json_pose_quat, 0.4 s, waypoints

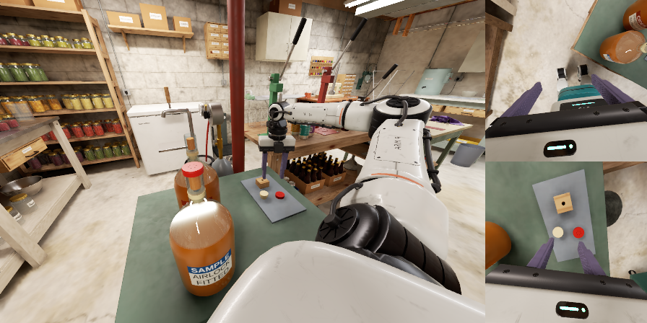R 297 -629 132, 0 0 -100, -84 -54 0, 62. L 301 52 422, 0 0 -100, 0 -100 0, 128. Base. Head -59 28. Camera 116 -79 497, 45 -76 -47, -86 -51 0
{"right": {"position": [0.297, -0.629, 0.132], "rotation": [0.000, -0.877, 0.480, -0.001], "gripper": 0.062}, "left": {"position": [0.301, 0.052, 0.422], "rotation": [0.001, 1.000, 0.000, 0.000], "gripper": 0.128}, "base": [0.000, 0.000, 0.000], "head": [-1.037, 0.488]}

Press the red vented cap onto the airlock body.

{"right": {"position": [0.264, -0.663, 0.059], "rotation": [-0.001, -0.878, 0.479, -0.001]}}
